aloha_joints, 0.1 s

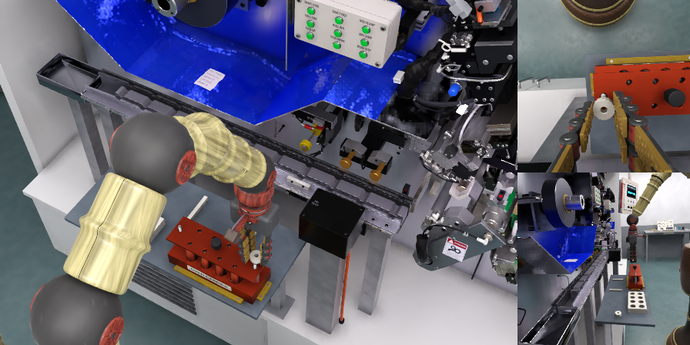R joints -19 11 40 95 0 34 3, 509 170 135, -1 0 -100, -29 96 0, 27. Torso joints 260. Base. Camera -29 -457 1428, 42 47 -78, 73 -68 -2
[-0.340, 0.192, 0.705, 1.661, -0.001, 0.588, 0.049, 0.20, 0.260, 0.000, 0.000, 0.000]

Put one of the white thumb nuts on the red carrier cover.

[-0.339, 0.184, 0.709, 1.672, -0.001, 0.582, 0.049, 0.01, 0.260, 0.000, 0.000, 0.000]
